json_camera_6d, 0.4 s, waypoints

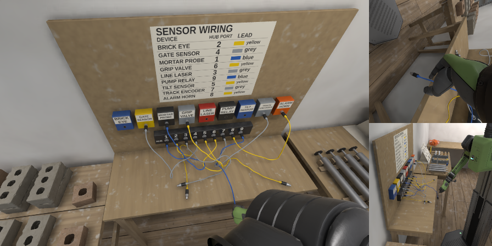R 251 382 736, 26 12 96, -95 18 24, 15, tips 15 25 125, 15 68 126, 6 43 74, -10 41 66. Base. Head -34 46. Camera 1625, 0 -70 -72
{"arm": {"position": [0.251, 0.382, 0.736], "rotation": [0.146, 0.975, -0.165, -0.953, 0.184, 0.240], "gripper": 0.015, "thumb": [0.015, 0.025, 0.125], "index": [0.015, 0.068, 0.126], "middle": [0.006, 0.043, 0.074], "ring": [-0.010, 0.041, 0.066]}, "base": [0.000, 0.000, 0.000], "head": [-0.599, 0.800]}

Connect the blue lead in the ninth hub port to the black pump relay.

{"arm": {"position": [0.234, 0.432, 0.777], "rotation": [-0.047, 0.998, 0.032, -0.993, -0.051, 0.111], "gripper": 0.014, "thumb": [0.015, 0.026, 0.125], "index": [0.014, 0.067, 0.126], "middle": [0.006, 0.043, 0.074], "ring": [-0.010, 0.040, 0.065]}, "base": [0.000, 0.000, 0.000], "head": [-0.599, 0.800]}
